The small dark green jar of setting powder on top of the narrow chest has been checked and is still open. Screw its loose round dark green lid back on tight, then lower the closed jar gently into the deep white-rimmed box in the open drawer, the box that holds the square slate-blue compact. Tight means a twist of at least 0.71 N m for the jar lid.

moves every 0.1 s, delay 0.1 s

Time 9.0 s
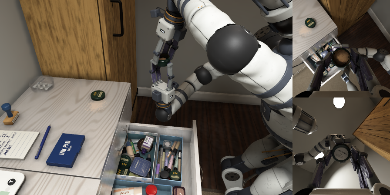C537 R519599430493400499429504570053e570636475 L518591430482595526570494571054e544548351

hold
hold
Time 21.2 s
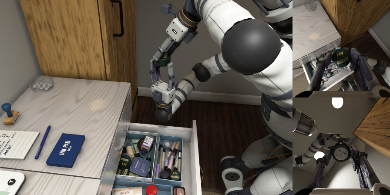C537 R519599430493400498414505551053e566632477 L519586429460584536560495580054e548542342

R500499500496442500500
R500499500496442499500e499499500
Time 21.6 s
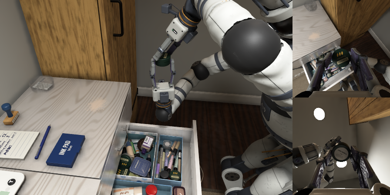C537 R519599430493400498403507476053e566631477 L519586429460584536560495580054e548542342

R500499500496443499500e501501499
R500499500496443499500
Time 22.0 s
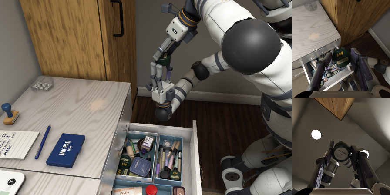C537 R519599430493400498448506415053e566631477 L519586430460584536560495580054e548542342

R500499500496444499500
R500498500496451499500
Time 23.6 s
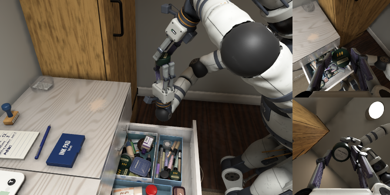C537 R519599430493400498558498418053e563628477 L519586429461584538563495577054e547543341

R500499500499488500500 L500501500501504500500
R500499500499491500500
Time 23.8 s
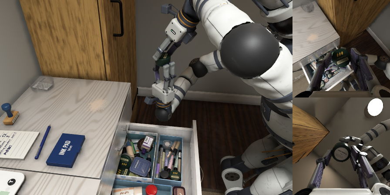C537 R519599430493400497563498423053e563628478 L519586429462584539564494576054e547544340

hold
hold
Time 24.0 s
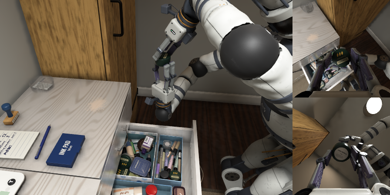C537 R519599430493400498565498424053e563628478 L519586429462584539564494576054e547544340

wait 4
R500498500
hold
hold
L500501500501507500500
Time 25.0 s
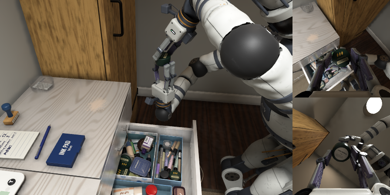C537 R519599430493400498565498424053e563628478 L519586429463584540567494574054e546545339

hold
R501499500
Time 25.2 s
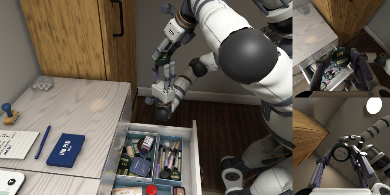C537 R519598430493400498565498424053e563628478 L518586429465584542570494571054e546545338

hold
hold
R500499500499497500520
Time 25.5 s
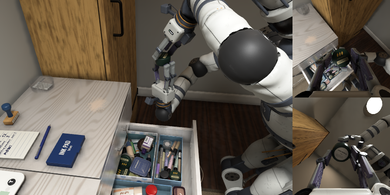C537 R519599430493400498565497424053e563628478 L518586429465584542570494571054e546545338

hold
hold
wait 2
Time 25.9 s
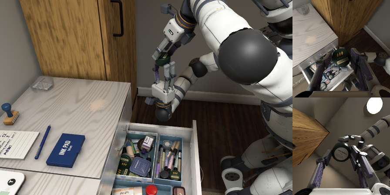C537 R519599430493400498565497424054e563628477 L518586429465584542570494571054e546545338

hold
hold
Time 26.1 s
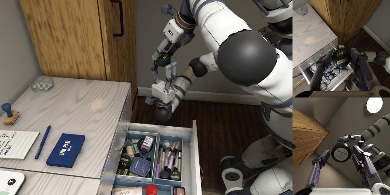C537 R519598430493400498566497425074e563628477 L519586429466584543572494569054e545546338

hold
R501504502 L500497500
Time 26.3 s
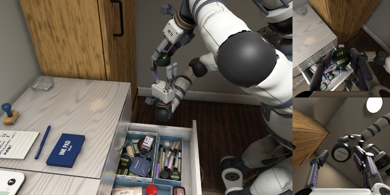C537 R519598430493400498567497425074e563628477 L519586429466584543572493569054e545546338

R503512504 L499493500
R508517512501502498500 L497492496
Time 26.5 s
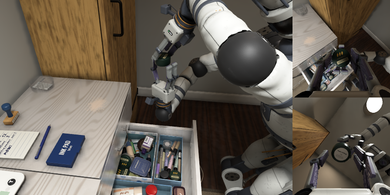C537 R519599430493400498567497426074e564628477 L519586429466584543572493569054e546546338

R515518522502504496500 L494495488500498501500
R520513532503507494500 L490506477500496502500
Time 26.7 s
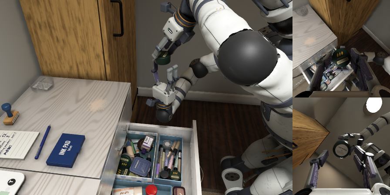C537 R521603433492400498565496424074e566629481 L518584428466584543572494569054e546546336

R522508536503508492500 L488522467500494503500
R520504534503509492500 L487538463500493503500
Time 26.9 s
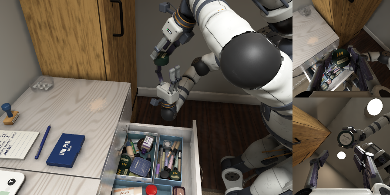C537 R525605440487401496562495421074e571629490 L516586423463583542570495572054e546547331

R516502528502507494500 L488546464501493503500
R510501519502505497500 L490550469500493503500
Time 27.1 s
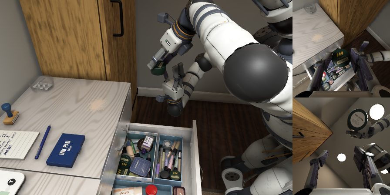C537 R529606446480402495557493418074e576628497 L513594416459581541566496575054e546550324

L491553472500492503500
L493554475500492503500
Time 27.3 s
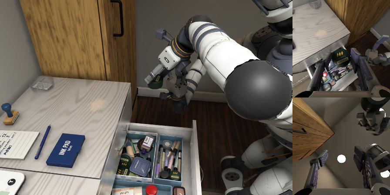C537 R530606449478403494554493416074e578627499 L511604410455580539563497578054e545554320

L493555478500492504500
L493556480500492504500
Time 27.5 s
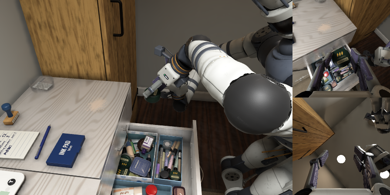C537 R530606450478403494554493416074e578627499 L510614405451579537558498581054e544558317

L492556482500492503500
L492557483501492503500
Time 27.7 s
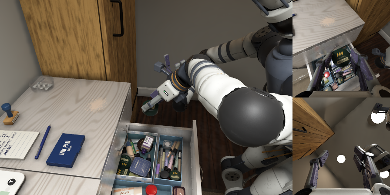C537 R530606450478403494554493416074e578627499 L508625402447578534554499584054e542564317

Re500500500 L492557485501493504500e489542499
L492558487501493504500
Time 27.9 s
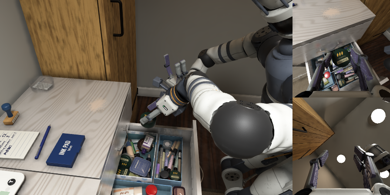C537 R530606450479403494554493416074e578627499 L507637399444576532550500587054e540572317

L492558489500493503500
L492559491500495502500
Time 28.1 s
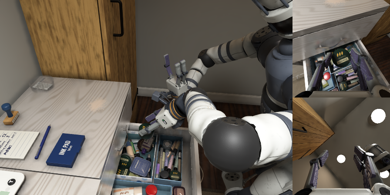C537 R530606450479403494554493416074e578627499 L505648396441575530546500589054e538580317

L492559494
L492556495500499501500
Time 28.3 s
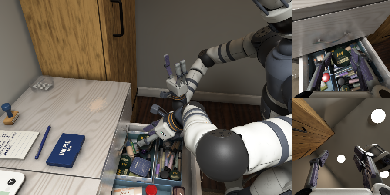C537 R530606450479403494554493416074e578627499 L504659395439574528543501590054e537588318

L494550497
L496539498
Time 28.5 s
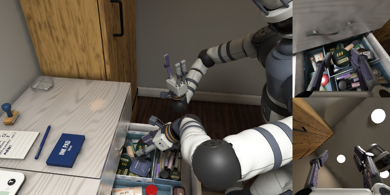C537 R530606450478403494554493416074e578627499 L502670394439574528542501591054e537595320

L497530499
L498520500
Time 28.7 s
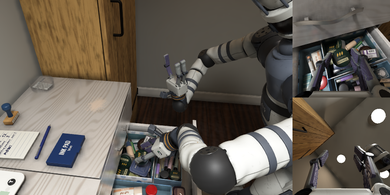C537 R530606450479403494554493416074e578627499 L502677394439574528542501591054e538600321

L499512500
L500505500
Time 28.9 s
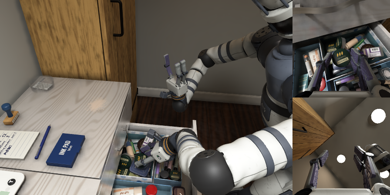C537 R530606450479402494554493416074e578627499 L501681394439574528542501591054e538601321

L499502500
hold
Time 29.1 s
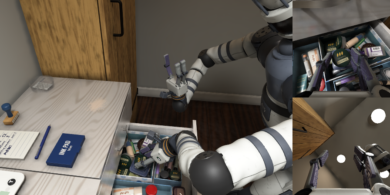C537 R530606450479402494554493416074e578627499 L502682394439574528542501591054e538602322

hold
hold
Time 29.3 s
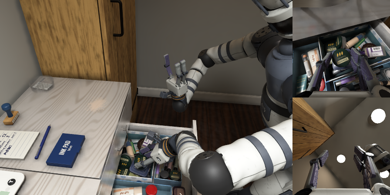C537 R530606450479402494554493416074e578627499 L501682394439574528542501591054e538602322

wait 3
R500501501
hold
hold
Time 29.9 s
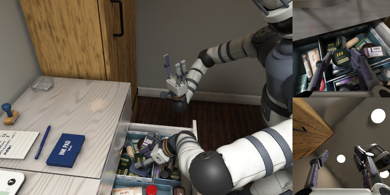C537 R530606450479402494554493416074e578627499 L501682394438574528542501591054e538602322

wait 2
L500502500
L500504500
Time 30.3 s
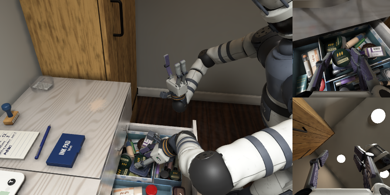C537 R530606450479402494554493416074e578627499 L501682394438574528542501591054e538602322

L501505500
L501505500
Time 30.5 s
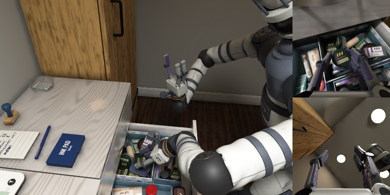C537 R530606450479402494554493416074e578627499 L501683394438574528542501591054e538603322

L500504500
L500503500
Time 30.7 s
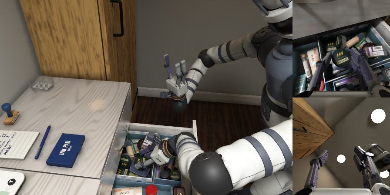C537 R530606450479402494554493416074e578627499 L501684394438574528542501591054e538603322

L500502500
hold
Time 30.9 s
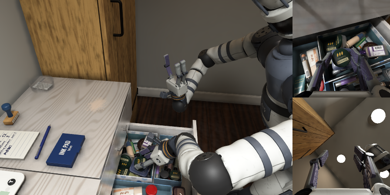C537 R530606450479402494554493416074e578627499 L501684394439574528542501591054e538604322

L500501500
L500501500
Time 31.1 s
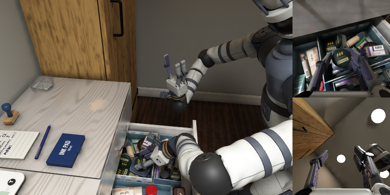C537 R530606450479402494554493416074e578627499 L501685394438574528542501591054e538604322

L500502500
hold
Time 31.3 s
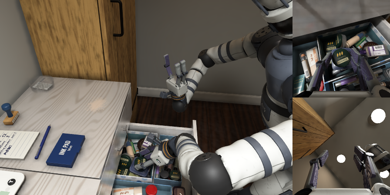C537 R530606450479402494554493416074e578627499 L501685394438574528542501591054e538604322

L500501500
L500500500
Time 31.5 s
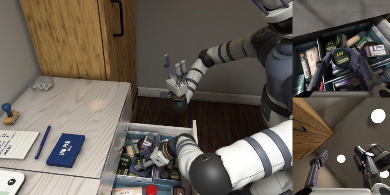C537 R530606450479402494554493416074e578627499 L501685394438574528542501591054e538604322

hold
hold
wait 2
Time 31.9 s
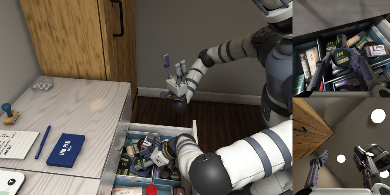C537 R530606450479402494554493416074e578627499 L501685394438574528542501591054e538604322

hold
L500500500500500500511
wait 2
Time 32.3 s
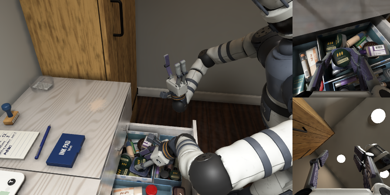C537 R530606450479402494554493416074e578627499 L501685394438574528542501591054e538604322

hold
hold
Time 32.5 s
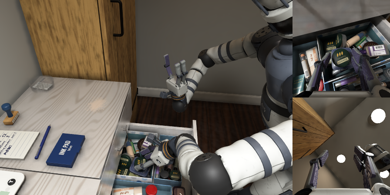C537 R530606450479402494554493416074e578627499 L501685394438574528542501591065e538604322

hold
L500499500
L501493500
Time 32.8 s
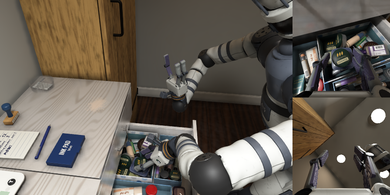C537 R530606450479402494554493416074e578627499 L501685394438574528542501591065e538604322

L503485500
L506472499
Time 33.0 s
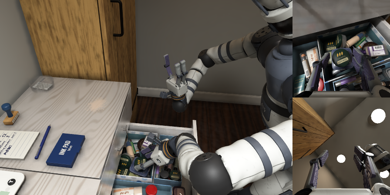C537 R530606450479402494554493416074e578627499 L502683394438574528542501591065e538602322

L510463499
L513457498
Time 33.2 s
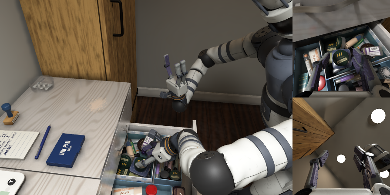C537 R530606450479402494554493416074e578627499 L504675393438574528542501591065e538598320

L516457498
L518458498
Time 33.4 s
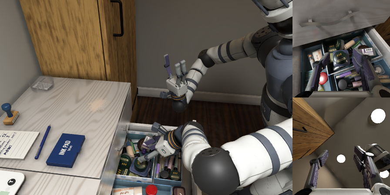C537 R530606450479402494554493416074e578627499 L507667393438574528543501590065e538593317

L518460498
L516468498
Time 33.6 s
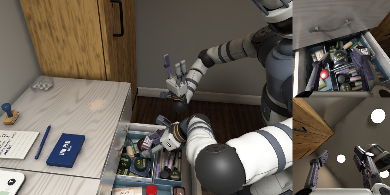C537 R530606450479402494554493416074e578627499 L511659393438574528543501590065e538588316

L512476499
L507488499
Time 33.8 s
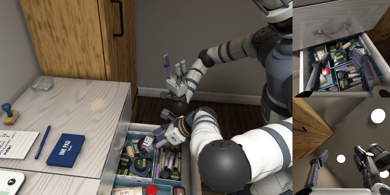C537 R530606450479402494554493416074e578627499 L513654392438574528543501590065e539585315

hold
hold
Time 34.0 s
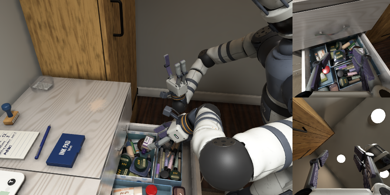C537 R530606450479402494554493416074e578627499 L514653392438574528542501591065e539584315

hold
hold
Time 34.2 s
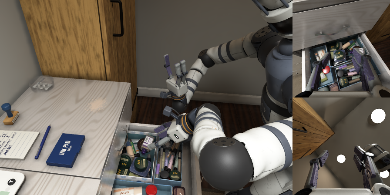C537 R530606450479402494554493416074e578627499 L514653392438574528542501591065e539584315

hold
hold
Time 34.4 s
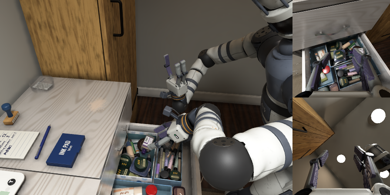C537 R530606450479402494554493416074e578627499 L514653392438574528542501591065e539584315

hold
hold
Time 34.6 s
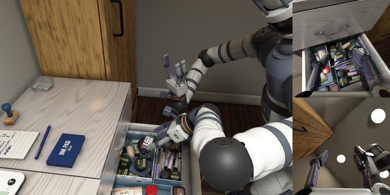C537 R530606450479402494554493416074e578627499 L514653392438574528542501591065e539584315

hold
